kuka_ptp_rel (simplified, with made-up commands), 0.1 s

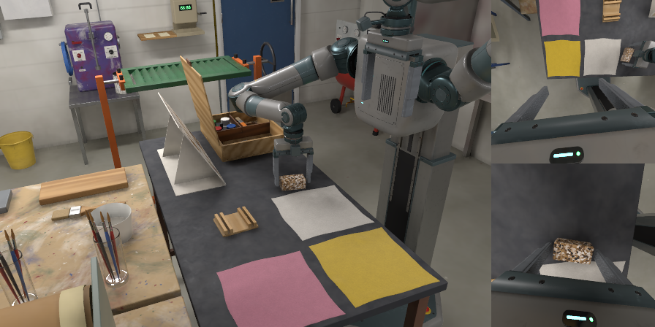R joints 64 33 -86 135 -113 98 29, 388 -109 28, 0 0 -100, -94 33 0, 107. L joints 170 46 -139 127 -41 82 -126, 370 274 440, 0 0 -100, 0 -100 0, 128. Torso joints 752. Base. Camera 1091 976 791, -38 -80 -47, -89 45 -4

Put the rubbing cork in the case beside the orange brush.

R: PTP_REL {A1 0.01, A2 0.02, A3 0.01, A4 0.02, A5 0.05, A6 0.01, A7 0.00}
R: GRIP(66.9)
